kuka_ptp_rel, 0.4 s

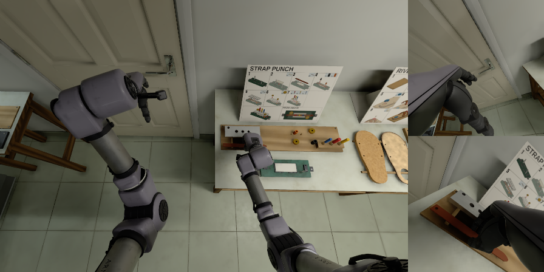R joints -5 -1 80 -17 -37 24, 453 -286 27, 5 -1 -100, 97 -25 5, 15, tips 15 32 125, 22 62 126, 5 62 126, -11 40 66, -27 37 59. L joints 32 -15 116 164 110 172, 545 86 439, 0 1 -100, -100 1 0, 96, tips 15 12 123, 26 -105 124, 5 -106 125, -16 -106 122, -40 -102 103. Torso joints 671. Base. Camera 214 -13 918, 35 -9 -93, -24 -97 0

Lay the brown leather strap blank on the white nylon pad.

R: PTP_REL {A1 -0.84, A2 -0.15, A3 4.17, A4 1.03, A5 -3.19, A6 -1.51}
R: GRIP(0.5)
R: SET_thumb({thumb_x 0.4, thumb_y 2.6, thumb_z -0.9})
R: SET_index({index_x 0.3, index_y -1.7, index_z -1.7})
R: SET_middle({middle_x 0.0, middle_y -3.1, middle_z -1.9})
R: SET_ring({ring_x 0.0, ring_y 0.1, ring_z -4.3})
R: SET_little({little_x 0.0, little_y 0.8, little_z -3.2})
